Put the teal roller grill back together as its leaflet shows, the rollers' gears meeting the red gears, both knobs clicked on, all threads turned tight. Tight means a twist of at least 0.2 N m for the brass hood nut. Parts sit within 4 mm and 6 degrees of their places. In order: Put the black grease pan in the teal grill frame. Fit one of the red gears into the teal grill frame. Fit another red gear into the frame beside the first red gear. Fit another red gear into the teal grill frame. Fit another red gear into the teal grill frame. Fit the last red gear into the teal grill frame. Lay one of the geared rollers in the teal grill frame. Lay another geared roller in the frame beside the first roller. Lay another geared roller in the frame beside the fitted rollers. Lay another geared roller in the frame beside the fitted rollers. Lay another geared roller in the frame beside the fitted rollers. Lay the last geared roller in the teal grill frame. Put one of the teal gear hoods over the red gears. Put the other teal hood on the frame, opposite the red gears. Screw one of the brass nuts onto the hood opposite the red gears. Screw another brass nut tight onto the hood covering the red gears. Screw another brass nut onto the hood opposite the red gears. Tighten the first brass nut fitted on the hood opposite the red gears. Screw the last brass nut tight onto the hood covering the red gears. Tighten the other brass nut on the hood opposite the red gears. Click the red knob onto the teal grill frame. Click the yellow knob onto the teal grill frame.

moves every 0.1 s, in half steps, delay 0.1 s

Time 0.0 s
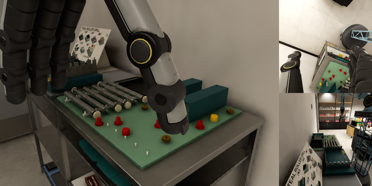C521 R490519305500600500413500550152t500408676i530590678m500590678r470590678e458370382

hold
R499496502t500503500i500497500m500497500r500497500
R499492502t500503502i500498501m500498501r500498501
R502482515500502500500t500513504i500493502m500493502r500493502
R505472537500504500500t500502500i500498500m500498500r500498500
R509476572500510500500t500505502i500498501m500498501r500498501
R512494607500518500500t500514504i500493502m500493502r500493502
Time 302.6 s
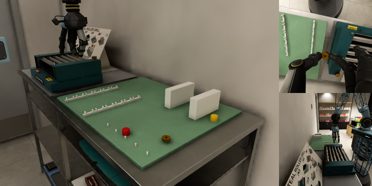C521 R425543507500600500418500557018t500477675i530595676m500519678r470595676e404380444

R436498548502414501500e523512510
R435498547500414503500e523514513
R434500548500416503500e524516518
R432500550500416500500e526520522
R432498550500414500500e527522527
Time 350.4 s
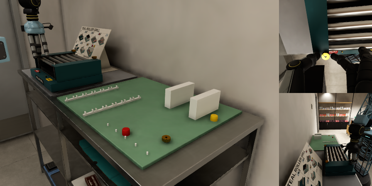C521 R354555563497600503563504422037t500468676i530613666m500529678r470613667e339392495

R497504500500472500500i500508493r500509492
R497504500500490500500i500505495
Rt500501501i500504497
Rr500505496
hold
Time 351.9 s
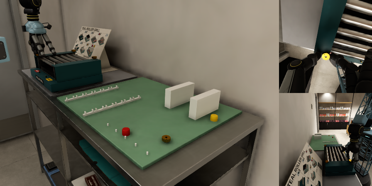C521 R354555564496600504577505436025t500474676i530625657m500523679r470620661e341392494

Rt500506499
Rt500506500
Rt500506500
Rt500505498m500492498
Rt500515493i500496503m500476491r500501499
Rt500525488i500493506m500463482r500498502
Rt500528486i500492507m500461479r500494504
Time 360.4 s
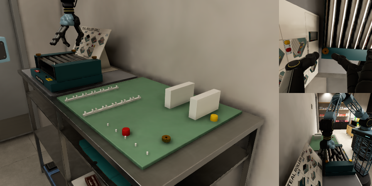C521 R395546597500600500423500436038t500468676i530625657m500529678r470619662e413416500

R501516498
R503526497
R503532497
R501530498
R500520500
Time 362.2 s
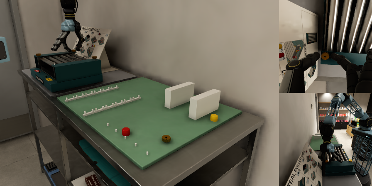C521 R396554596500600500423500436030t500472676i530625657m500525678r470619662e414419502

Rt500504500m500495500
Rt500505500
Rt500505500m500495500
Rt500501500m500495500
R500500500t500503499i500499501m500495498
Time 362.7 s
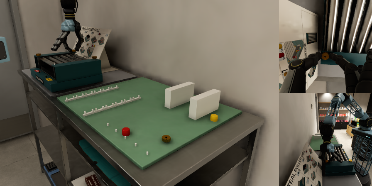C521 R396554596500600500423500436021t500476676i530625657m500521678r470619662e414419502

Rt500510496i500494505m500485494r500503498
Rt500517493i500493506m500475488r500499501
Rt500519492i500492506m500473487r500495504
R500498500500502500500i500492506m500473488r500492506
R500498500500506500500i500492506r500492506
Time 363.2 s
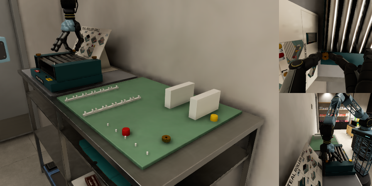C521 R396554596500600500423500436017t500478675i530616664m500519677r470615665e414419502

R500498500500524500500t500518493i500492505m500473488r500494504
R500498500500550500500i500492505r500494504
R500498500501574498500i500492505r500495503
R500498500501588498500i500492505r500494503
R500498500500590500500i500492505r500495503
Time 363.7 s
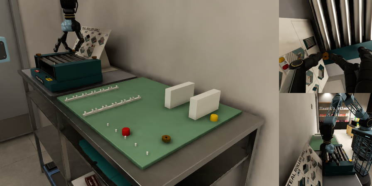C521 R396554596500600500402500479017t500478675i530604672m500519677r470606671e407416504

R502500501500584500500i500492504r500495503
R502500501500566500500r500494503
R502498501500540500500r500497502
R502498501500518500500i500497501r500498501
Rr500498501
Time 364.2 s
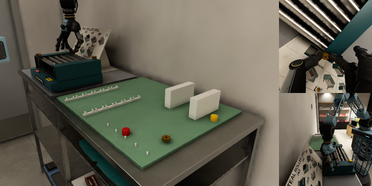C521 R395554597500600500404500529017t500479675i530596676m500520677r470600675e401414505

Rr500499500
hold
Rr500499500
R502500501500502500500
R502500501500510500500m500472487r500497501
R502498501501528498500
R502498501501552498500
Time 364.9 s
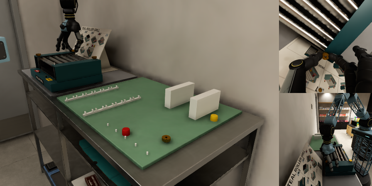C521 R395554597499600500406500534017t500479675i530594676m500520677r470596676e400413506

R502498501500556500500
R502500501500540500500
R503500500500522500500
hold
hold
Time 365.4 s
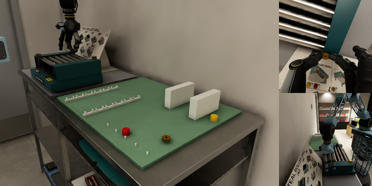C521 R395554597500600500423500564018t500478675i530594676m500520677r470595676e396412507

R503500500500506500500
R502500501500514500500
R502500501500534500500
R503500500500548500500
R503500500500542500500
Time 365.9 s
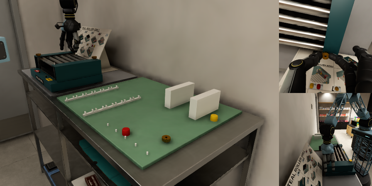C521 R396554597499600500434499575018t500478675i530594676m500520677r470595676e393411507

R501500498498526499500
hold
R501500498500504500500
hold
hold
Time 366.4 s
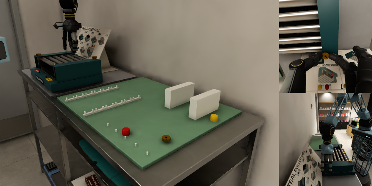C521 R396554597500600500447500585018t500478675i530594676m500520677r470595676e392411508

R501498498t500509497m500485495
Rt500500501m500499500
Rt500499500m500501500
R502498501
R500500500498496499500t500499499m500499499
R500500500500486497500t500499499m500499499
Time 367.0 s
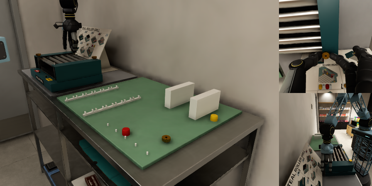C521 R396554597500600500447500585023t500477676i530594676m500523678r470595676e392411508

R498500499498466496500t500495499i500502499m500504499r500502499
R498500499497448497500t500493500i500515492m500507499r500515492
R500502500495442496500t500494501i500517491m500507500r500517491
R500504500497448497500t500496501i500517490m500504501r500516490
R497504500498466499500i500515489m500501501r500515489
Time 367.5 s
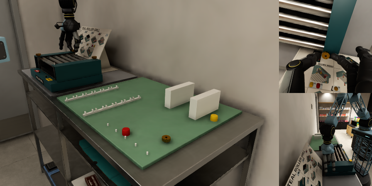C521 R396554597503600498420504560035t500471675i530608669m500529677r470609669e394412508

R498504499498486499500i500513490r500513490
Rt500499500i500510492
Rr500505496
R501506498500500500500i500503498m500501501
hold
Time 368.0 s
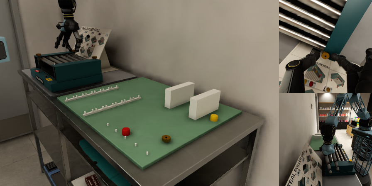C521 R395554597504600498414504551036t500469676i530623658m500528677r470624657e395412508

hold
R498506499
hold
Rm500502502
hold
Rm500503502
hold
Rt500502500m500500501
Rt500505500m500496500
Rm500495500
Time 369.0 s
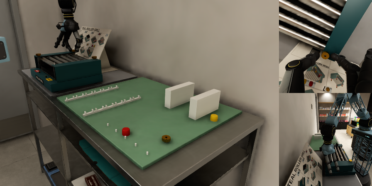C521 R395554597503600499414504550033t500470676i530625657m500527678r470625657e395412508

Rt500505500
Rt500505500m500496500
Rt500505500m500496500
Rt500499500m500496500
Rm500496501
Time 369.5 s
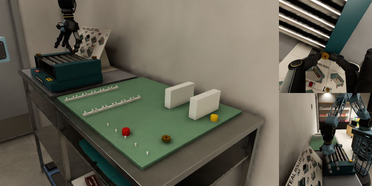C521 R395554597504600499414504550023t500476676i530625657m500522677r470625657e395412508

Rt500505499m500495499
Rt500517494i500497503m500480492r500497503
Rt500527489i500493506m500467483r500493506
Rt500528487i500491508m500462480r500491508
R500502500498502499500t500528487i500492506m500462480r500492506
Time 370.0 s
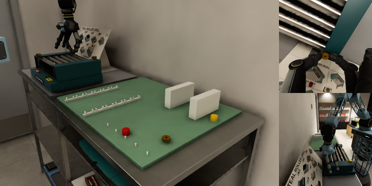C521 R395555597504600498414504550018t500478675i530619662m500520677r470619662e395413508

R500502500500510500500t500527488i500492506r500492506
R500502500500522500500i500493505r500493505
R500502500500548500500
R500502500500568500500
R502502501500560500500
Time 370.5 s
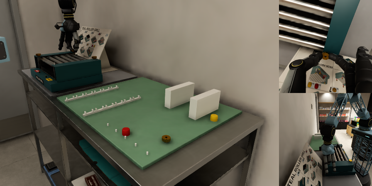C521 R395555597503600497433504574017t500479675i530606671m500519677r470606671e391412509

R499502502500538500500
R500504500500518500500i500502499r500502499
hold
hold
R500502500t500520492m500470486
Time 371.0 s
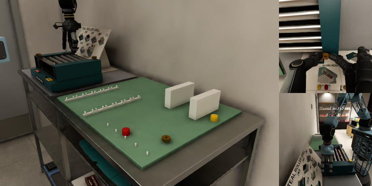C521 R395554597503600497445504584017t500479675i530608671m500520677r470608671e389412509

Rt500507498i500499500m500489497r500499500
Rt500499500i500499501m500500501r500499501
R500502500500502500500m500501500
R500502500500492500500t500500499
R500502500500478500500t500500499m500501499
R500500500500454500500t500498500m500503500
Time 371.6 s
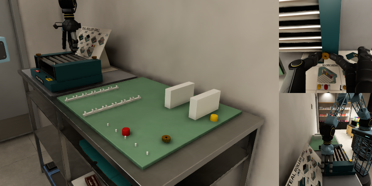C521 R395554597503600497442504581021t500476675i530607671m500521677r470607671e390412509

R498500499500434500500t500493500i500506496m500507500r500506496e532506491
R498500499500426500500t500491501i500510493m500508501r500510493
R501500498500430500500t500493501
R500502500500452500500t500497500i500507495m500505501r500507495
R500504500500476500500i500506495m500504501r500506495
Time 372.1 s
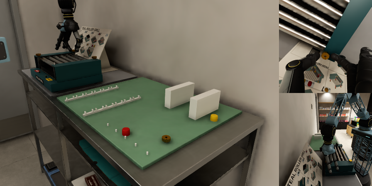C521 R395554597504600499407504537036t500469676i530615665m500528677r470615665e397413507

hold
Ri500505496m500504502r500505496
R500504497i500505496m500504502r500505496
Ri500505496r500505496
Rt500501500i500505495m500502501r500505495
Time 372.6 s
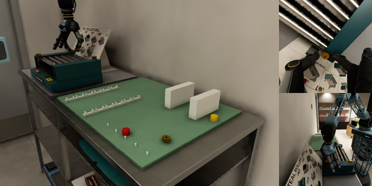C521 R395554597504600499405504531036t500469675i530621661m500529677r470621661e398413507

Rt500504501m500497501
hold
Rt500504501m500496501
Rt500505500m500496501
Rt500506499m500496500
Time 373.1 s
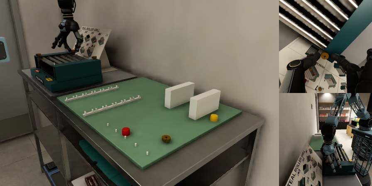C521 R395554597504600499405504531030t500472676i530625657m500526678r470625657e398413506

Rt500501499m500495500
Rm500495500
hold
Rm500496500
Rm500496500
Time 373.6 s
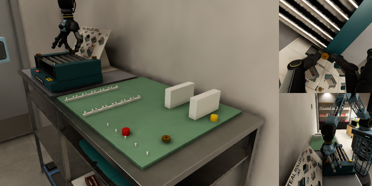C521 R395554597504600499405504531023t500473676i530625656m500520678r470625656e398413507

Rm500500501
Rt500510497i500497503m500487495r500497503
Rt500520492i500494505m500472487r500494505
Rt500528488i500493506m500461479r500493506
R503502500498508499500t500526489i500492506r500492506
R502502501500520500500i500492506r500492506
R502502501500544500500i500492506r500492506
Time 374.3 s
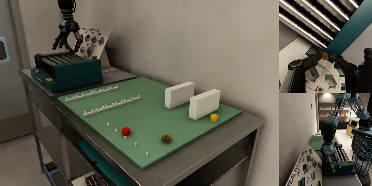C521 R395555597504600499406504534018t500477675i530617663m500518676r470617663e397413507

R503502503500564500500i500492505r500492505
R505502504500556500500i500492505r500492505
R506502505501536498500i500492505r500492505
Ri500492505r500492505
Ri500492505r500492505
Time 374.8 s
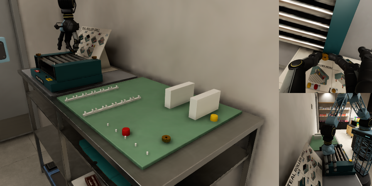C521 R395555597503600497425504566017t500478674i530605671m500518676r470605671e393412508

Ri500492504r500492504
hold
R504502501500502500500t500518493i500498501m500470486r500498501
Rt500506498i500502499m500489496r500502499
R506500502t500499500i500503499m500500501r500503499
Ri500503499m500501500r500503499
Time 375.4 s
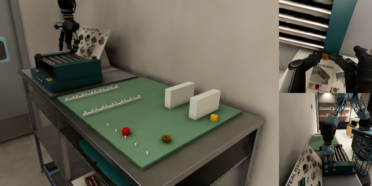C521 R395554597503600497426504567018t500477675i530598675m500519677r470598675e393412508

Rt500499500
R503502500500492500500
R503500500500478500500t500497500m500502500
R501500498500458500500t500493500i500508495m500507500r500508495
R500500497500444500500t500493501i500514491m500508501r500514491
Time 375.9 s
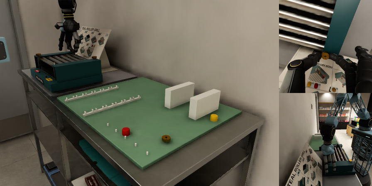C521 R396554597504600498419504559024t500475675i530600674m500522677r470600674e395413508

R500502497500454500500t500496501i500519487m500509501r500519487
R500504500500476500500t500498501i500515489m500508501r500515489
Ri500511491r500511491
Rm500506502
Ri500504497m500507502r500504497
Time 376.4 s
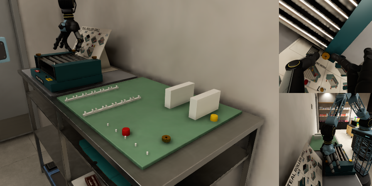C521 R396554597504600499406504535035t500469676i530621660m500528676r470621660e397413507

Rm500507503
Ri500501499r500501499
R496504499m500507503
R494504498
Ri500504496m500508503r500504496
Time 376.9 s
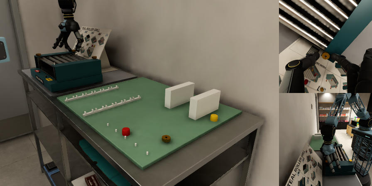C521 R395554597504600499406504535036t500469676i530621660m500528677r470621660e397413507

Ri500505496r500505496
hold
hold
Rt500504500i500501499m500499501r500501499
Rt500505500m500496500
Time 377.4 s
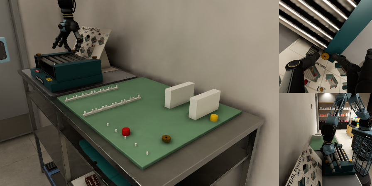C521 R395554597504600499406504535036t500469676i530625657m500529678r470625657e397413507

Rt500505500m500496500
Rt500505500m500496500
Rt500501500m500496500
Rt500499500m500496501
Rt500499500m500496501
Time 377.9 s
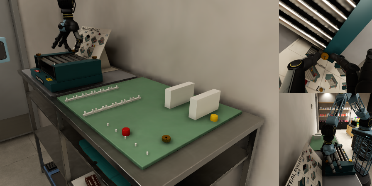C521 R395554597504600499406504535027t500473676i530625656m500524677r470625656e397413507

Rm500496501
Rm500495500
Rm500495500
Rm500495500
Rt500501500m500499500
Rt500512496i500497503m500485494r500497503
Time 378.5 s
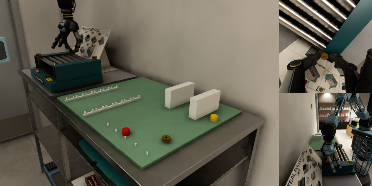C521 R394554597504600499406504535023t500472676i530625656m500519678r470625656e397413507

Rt500522492i500493506m500471486r500493506
Rt500529487i500493506m500461478r500493506
Rt500527488i500492506r500492506
R502502501500504500500i500492506m500461479r500492506
R502502501500512500500i500492506r500492506
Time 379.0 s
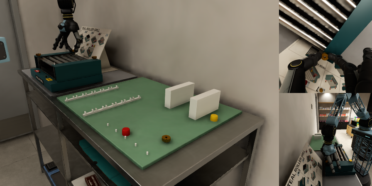C521 R395555596504600499406504535017t500476675i530615664m500517677r470615664e397413507

R502502501500530500500i500492505r500492505
R503502503500554500500i500492505r500492505
R505502504501560498500i500492505r500492505
R506502505501544498500t500524490i500492505r500492505
R506502505500524500500i500492504r500492504
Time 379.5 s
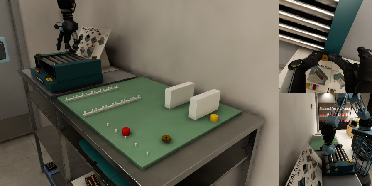C521 R394555596503600497424504565015t500478674i530604672m500516676r470604672e392412508

hold
hold
Rt500518493i500498501m500471486r500498501
R509504505501504498500t500506498i500501500m500490496r500501500
Rt500499500m500500501
Rm500501500
